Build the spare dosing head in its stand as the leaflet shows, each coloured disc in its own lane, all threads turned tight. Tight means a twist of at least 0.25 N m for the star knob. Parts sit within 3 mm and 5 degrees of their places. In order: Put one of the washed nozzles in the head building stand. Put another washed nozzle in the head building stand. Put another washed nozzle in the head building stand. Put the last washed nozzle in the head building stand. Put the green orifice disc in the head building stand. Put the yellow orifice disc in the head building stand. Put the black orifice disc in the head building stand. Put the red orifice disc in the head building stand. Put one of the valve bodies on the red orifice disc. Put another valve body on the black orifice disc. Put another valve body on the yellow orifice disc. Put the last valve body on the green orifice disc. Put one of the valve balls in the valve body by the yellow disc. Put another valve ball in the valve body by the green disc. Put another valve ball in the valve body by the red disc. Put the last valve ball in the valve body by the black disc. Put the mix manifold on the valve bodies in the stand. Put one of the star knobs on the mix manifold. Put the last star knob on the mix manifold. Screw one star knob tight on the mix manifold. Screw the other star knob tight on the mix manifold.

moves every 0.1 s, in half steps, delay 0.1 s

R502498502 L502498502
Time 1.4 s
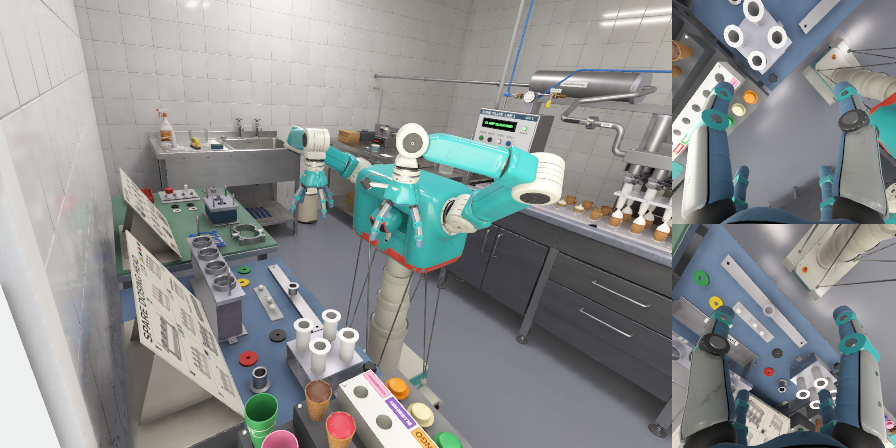C523 R493593503500600501555501417126t500427623i572500623m500572623r428500623e474552571 L548576433500600500446500584126t500573623i573500623m500427623r427500623e619537427

B503500505
B511500516
B522501533
R499498496 L499500496 B532502549
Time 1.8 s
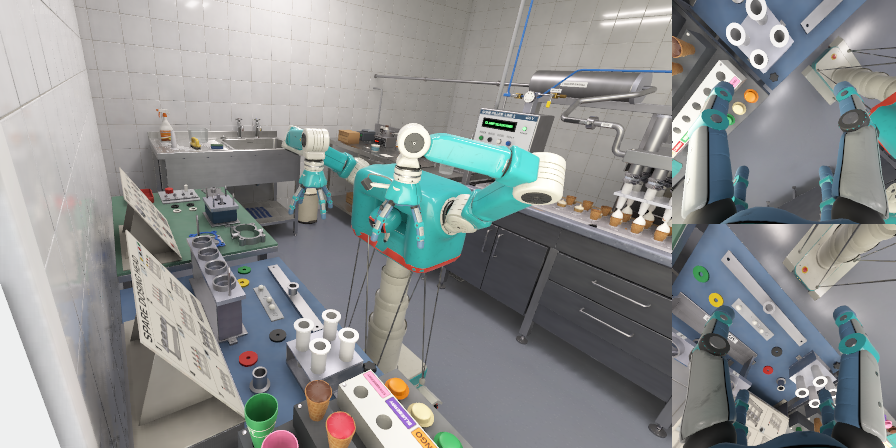C523 R492593497500600500559500419126t500427623i572500623m500572623r428500623e469552564 L549576430500600499442500582126t500573623i573500623m500427623r427500623e620537426

L499500494 B539503560
R499498496 L502498498 B545505565
B547507562
B546508554
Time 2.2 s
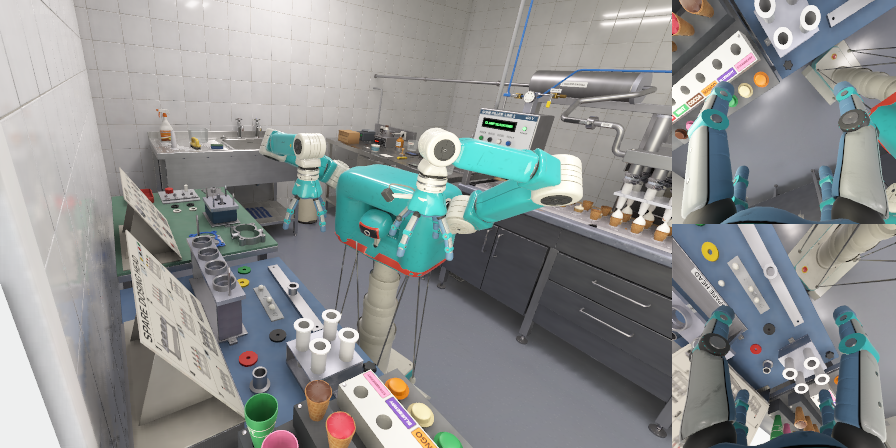C523 R490593467500600501575501434126t500427623i572500623m500572623r428500623e454552528 L562576414500600500426500567126t500573623i573500623m500427623r427500623e632537427

B542509542
B535511527
R501496504 L500496502 B525512513
R501496508 L501496504 B515514498
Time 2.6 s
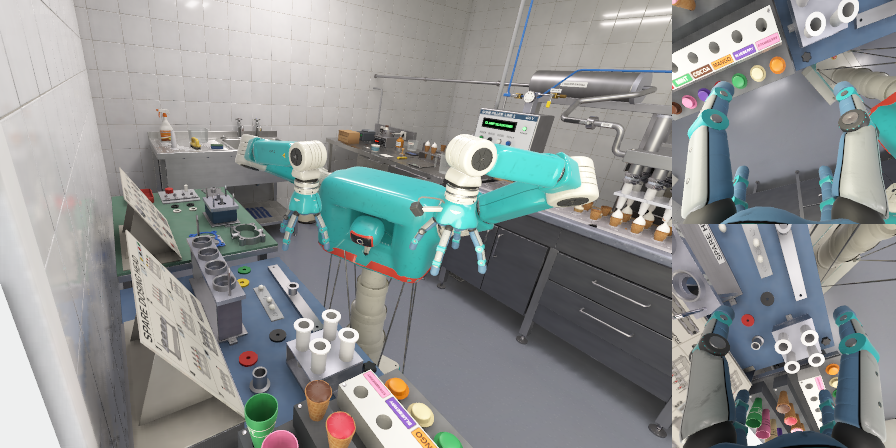C523 R491594444500600501585501447126t500427623i572500623m500572623r428500623e447552499 L570577403500600500416500554126t500573623i573500623m500427623r427500623e638537428

L501494508
hold
hold
hold
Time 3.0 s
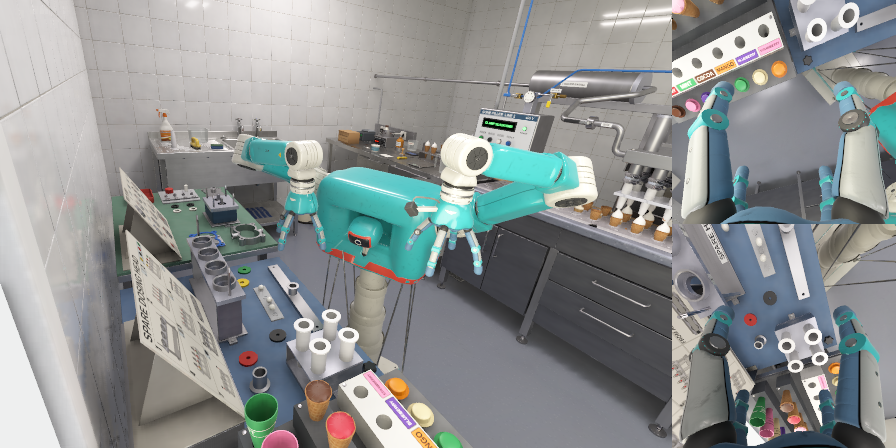C523 R489593446500600501583500444126t500427623i572500623m500572623r428500623e445552502 L566576403500600500418500557126t500573623i573500623m500427623r427500623e634537425

hold
hold
hold
hold
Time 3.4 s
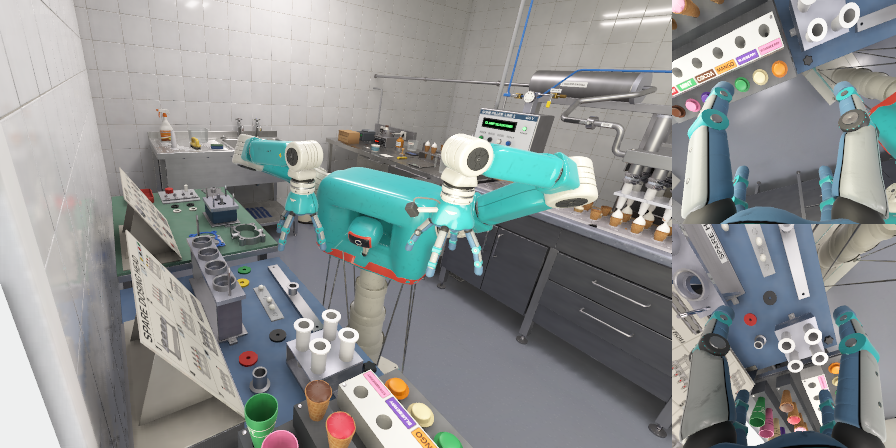C523 R489593446500600501583501444126t500427623i572500623m500572623r428500623e445552502 L566576403500600500418500557126t500573623i573500623m500427623r427500623e634537425

hold
hold
R506500489500496500500t500507500i493500500m500493500r507500500 B500500500
R511506472498492500500t500512500i488500500m500488500r512500500
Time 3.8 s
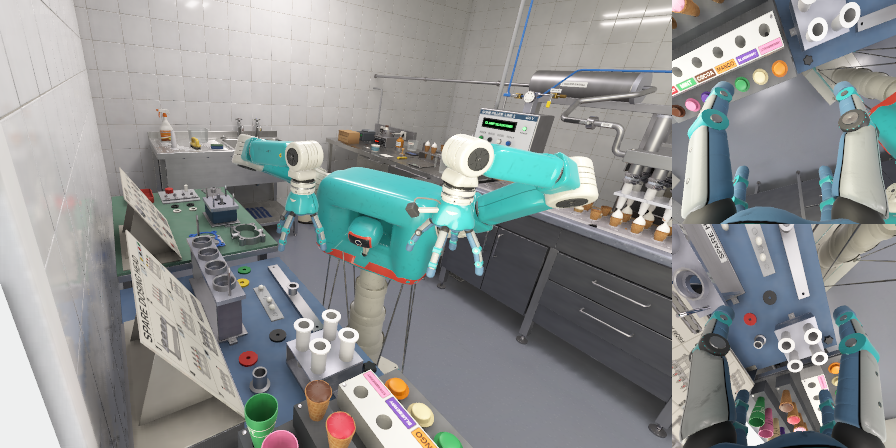C523 R490594445500600501584500446126t500429623i571500623m500571623r429500623e446552501 L567576403500600500417500556126t500573623i573500623m500427623r427500623e635537425

R521524456498488500500t500511500m500489500r511500500
R520546442500486500500t500509499i490500499m500490499r510500499 L498498498
R519566436500486500500t500506500i489500500m500490500r510500500
R518574442498486500500t500505500i489500500m500489500r511500500
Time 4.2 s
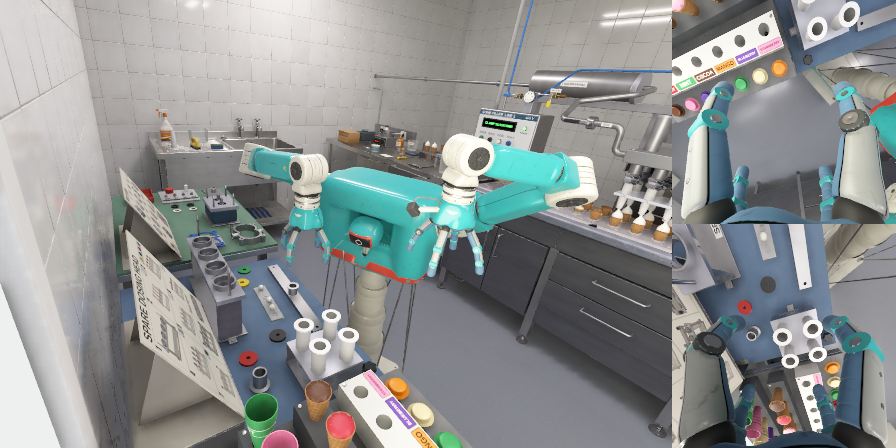C523 R493601435500600501588500453104t500441623i559500623m500558623r442500623e452556495 L567576403500600500417500556126t500573623i573500623m500427623r427500623e635537425

R517582456498488500500t500505500i488500500m500488500r512500500
R513590469500492500500t500506500i489500500m500489500r511500500e520546476
R506592479500494500500t500508500i496500500m500496500r504500500
R504586489t500508500i496500500m500496500r504500500
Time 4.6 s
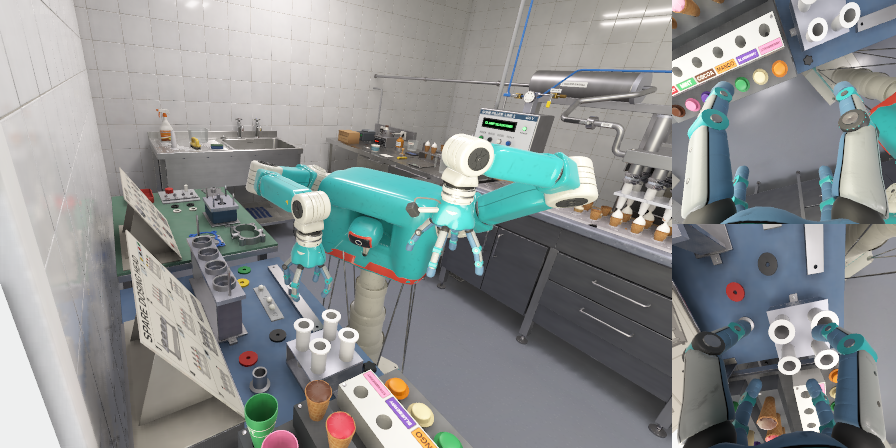C523 R496623425500600501592500461083t500449623i545500623m500545623r455500623e459569487 L566576402500600500417500556126t500573623i573500623m500427623r427500623e634537425

R504568497t500509500
R502546500t500503500i488500498m500488498r512500498
R500524502t500499500i499500500m500498500r502500500
R500510502t500504499i494500499m500494499r506500499
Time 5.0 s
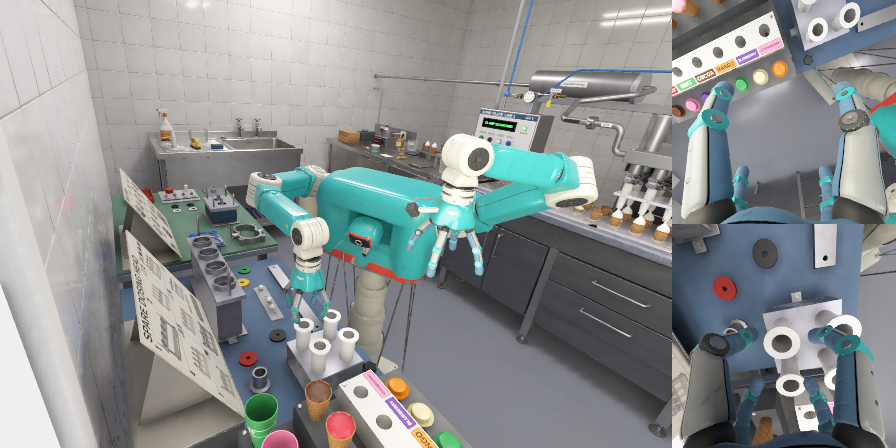C523 R496634424500600500592500461071t500455623i540500623m500540623r460500623e458575486 L566576403500600500417500556126t500573623i573500623m500427623r427500623e634537425

Rt500502500i504500501m500504501r496500501
R502498502
R502498502
Ri502500500m500502500r498500500
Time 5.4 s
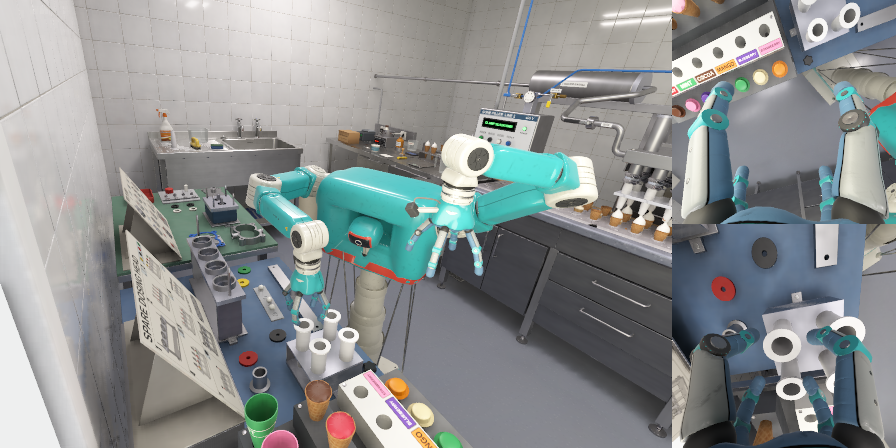C523 R496635425500600500592500461071t500457623i542500623m500542623r458500623e458576486 L566576402500600500417500557126t500573623i573500623m500427623r427500623e634537425

hold
hold
hold
R502496502
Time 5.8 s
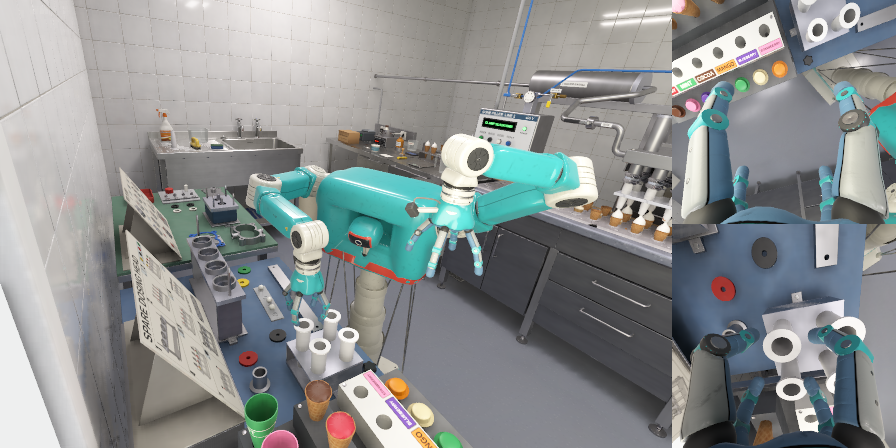C523 R496635425500600500592500461072t500457623i542500623m500542623r458500623e458576486 L566576402500600500418500557126t500573623i573500623m500427623r427500623e634537425

R502494502
hold
hold
hold
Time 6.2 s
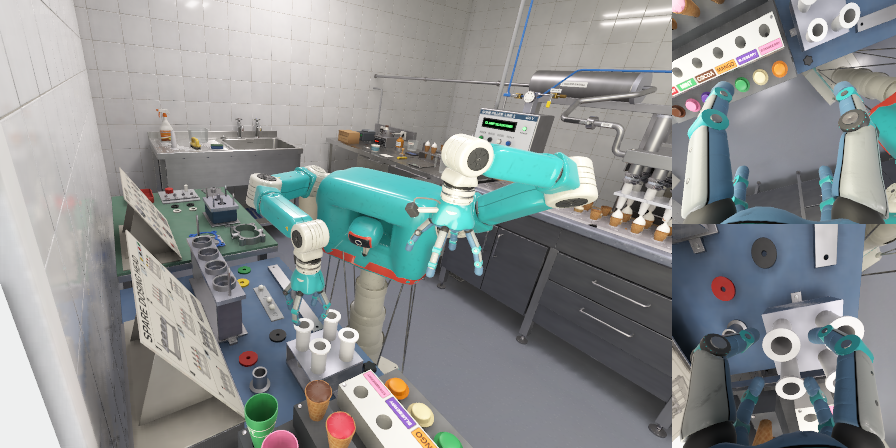C523 R496635425500600500592500461072t500457623i542500623m500543623r457500623e458576486 L566576403500600500418500557126t500573623i573500623m500427623r427500623e634537425

R498518500t500505500i495500500m500495500r505500500
R498538498 L503498504
R500542498t500505500i495500500m500495500r505500500
R500534500t500505500i495500500m500495500r505500500 L502496502
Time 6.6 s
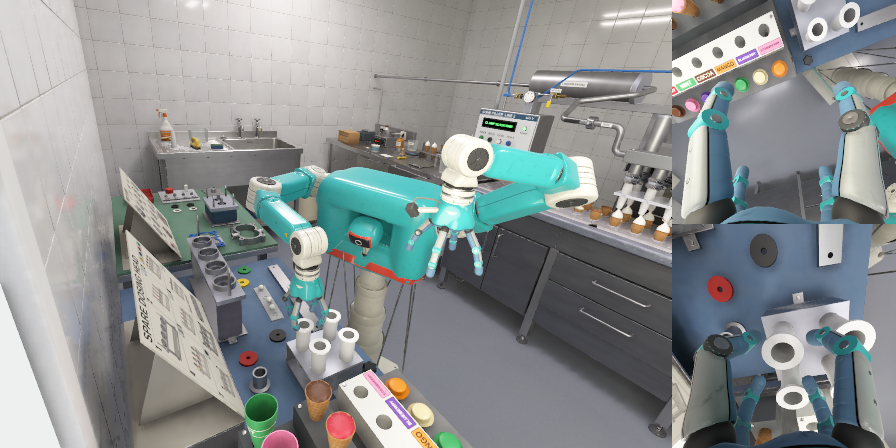C523 R496641424500600500592500461064t500461623i539500623m500539623r461500623e458580485 L566576403500600500418500557126t500573623i573500623m500427623r427500623e634537425

R500518502t500505500i495500500m500495500r505500500
R500506502t500505500i495500500m500495500r505500500
Rt500506500i495500500m500495500r505500500
Rt500506500i495500500m500494500r506500500
